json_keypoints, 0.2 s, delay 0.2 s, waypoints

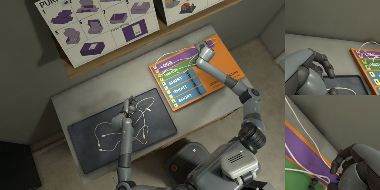R 641 -489 98, -11 -27 -96, 94 -35 -1, 7, tips 18 30 108, 25 63 109, 6 44 75, -13 41 66. L 631 70 116, -26 -72 -64, -97 19 17, 9, tips 18 -28 107, 26 -64 109, 6 -44 74, -13 -40 67. Base. Camera 286 218 1508, 25 -14 -96, -63 -77 -5
{"right": {"points": [654.7, -456.6, 212.6, 628.5, -484.4, 98.1, 653.5, -493.6, 97.7], "thumb": [17.6, 29.9, 107.7], "index": [25.4, 62.5, 108.9], "middle": [5.6, 43.6, 75.2], "ring": [-13.1, 40.5, 66.2]}, "left": {"points": [661.6, 156.6, 192.9, 616.6, 72.6, 118.7, 644.4, 67.0, 113.7], "thumb": [17.6, -28.5, 107.1], "index": [25.5, -64.0, 108.9], "middle": [5.6, -43.6, 74.3], "ring": [-13.1, -40.4, 66.6]}, "base": [0.0, 0.0, 0.000]}

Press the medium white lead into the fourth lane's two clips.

{"right": {"points": [673.5, -437.4, 187.0, 645.7, -469.6, 74.0, 670.3, -479.5, 73.8], "thumb": [17.6, 29.2, 107.6], "index": [25.5, 62.8, 108.9], "middle": [5.6, 44.0, 75.1], "ring": [-13.1, 40.5, 67.2]}, "left": {"points": [662.2, 156.2, 193.4, 617.2, 72.1, 119.2, 645.0, 66.5, 114.2], "thumb": [17.9, -27.8, 107.1], "index": [25.6, -64.0, 108.9], "middle": [5.6, -43.7, 74.0], "ring": [-13.4, -40.8, 65.2]}}
